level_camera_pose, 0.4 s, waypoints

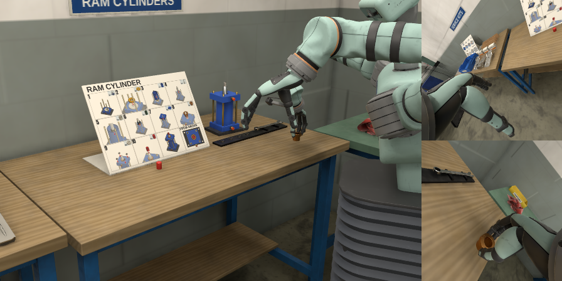R 316 500 1528, 0 100 0, 64 0 77, 28, tips 13 18 105, 18 59 105, 3 58 105. L 125 268 875, 0 100 0, 100 0 1, 81, tips 13 10 103, 18 -89 104, 3 -90 105. Base. Camera 576, 0 33 94, 100 -1 0
R579625632500600500564500577028t500500500i500500500m500500500 L531567469500600500600500501081t500500500i500500500m500500500 B500500500

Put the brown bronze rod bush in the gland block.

R579625632500600500565500576014t502520495i499487496m501493498 L531567469500600500600500500081 B502500500
